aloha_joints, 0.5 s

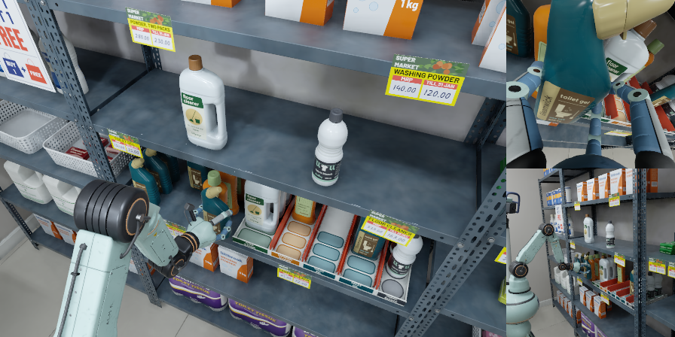R joints -8 33 130 18 -64 86, 593 18 160, 96 -14 -26, -14 -99 0, 74, tips 0 -77 146, 18 22 148, -19 23 148. Torso joints 313. Base. Camera -39 -378 1071, 66 30 -69, 41 -91 0
[-0.144, 0.573, 2.277, 0.314, -1.112, 1.495, 0.52, 0.000, -0.077, 0.146, 0.018, 0.022, 0.148, -0.019, 0.023, 0.148, 0.313, 0.000, 0.000, 0.000]

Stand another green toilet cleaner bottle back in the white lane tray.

[0.170, 0.556, 2.193, -0.029, -0.999, 1.600, 0.41, 0.000, -0.043, 0.150, 0.012, -0.001, 0.142, -0.011, -0.001, 0.142, 0.313, 0.000, 0.000, 0.000]
